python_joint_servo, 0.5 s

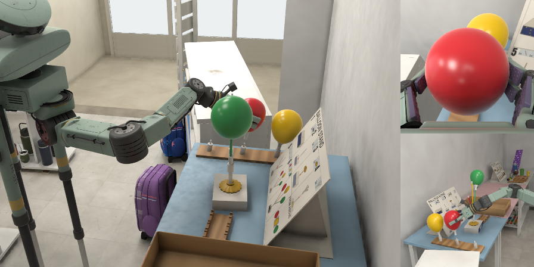R joints 28 99 -84 110 -135 61 73, 827 318 179, 78 40 -48, 44 -90 -5, 104. Torso joints 619. Base. Camera 1059 -1065 877, -26 84 -48, 96 29 -2
arm.servo_j([0.483, 1.726, -1.472, 1.919, -2.360, 1.071, 1.273])
arm.gripper.move(0.104)
torso.move(0.619)
base.move(0.000, 0.000, 0.000)

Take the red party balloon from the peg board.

arm.servo_j([0.490, 1.765, -1.456, 1.920, -2.319, 1.079, 1.255])
arm.gripper.move(0.102)
torso.move(0.618)
